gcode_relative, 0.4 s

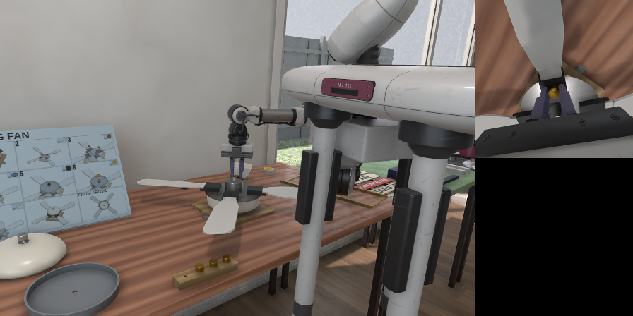R 602 142 104, 1 -1 -100, -48 -88 0, 20. Base. Camera -510 637 490, 88 -39 -25, -40 -92 4

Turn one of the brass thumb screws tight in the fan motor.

G91 G1 X0.0 Y0.1 Z0.0 A-0.3 B0.1 C-4.9 S12.0
